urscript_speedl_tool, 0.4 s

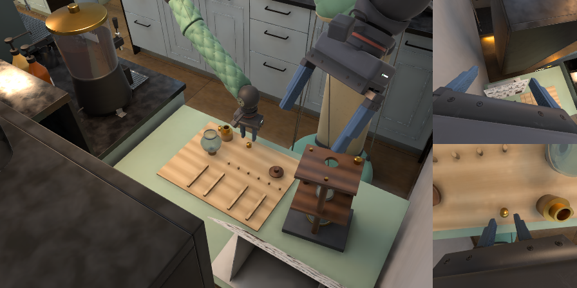R 60 1097 1098, 0 100 0, -87 0 49, 38. L 118 391 415, -49 81 -33, -49 6 87, 110. Camera 1164, -5 72 69, 100 7 0

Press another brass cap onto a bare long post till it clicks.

speedl(in_tool([0.001, -0.004, 0.001, 0.00, 0.00, 0.00]), a=5) # right
rq_move(167) # right
speedl(in_tool([0.000, -0.001, 0.001, 0.00, 0.00, 0.00]), a=5) # left
rq_move(0) # left
